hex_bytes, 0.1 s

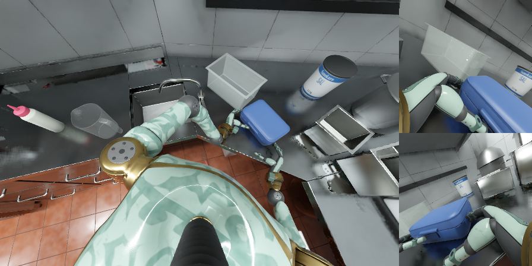R 297 584 166, -38 31 87, 92 0 40, 81, tips 13 -10 103, 18 89 104, 4 90 105. L 221 584 320, 94 31 15, 18 -6 -98, 81, tips 13 10 103, 17 -90 104, 3 -90 106. Camera 1473, 0 92 39, 100 0 0

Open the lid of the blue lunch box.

8008007FF8088018010008008008008008008008008008007F682B7F18377FF7F0000800800800800800800800800800
